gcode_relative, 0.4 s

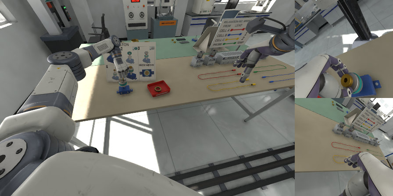R 594 -197 1137, 0 0 -100, 100 0 0, 96, tips 15 -12 123, 21 106 124, 4 106 125, -13 107 122, -28 104 102. L 571 400 945, 0 0 -100, 64 77 0, 32, tips 15 -23 124, 24 -71 125, 6 -70 125, -10 -43 56, -22 -42 51. Head 22 49. Camera 124 28 1372, 61 25 -75, 37 -93 0

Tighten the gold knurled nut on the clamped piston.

T2 G91 G1 X0.3 Y0.1 Z0.4 A-0.4 B0.1 C-0.3 S36.2
T2 M100 (middle) 0.1 -1.1 -0.1
T2 M100 (ring) 0.1 4.4 5.4
T2 M100 (little) 0.5 2.8 6.9
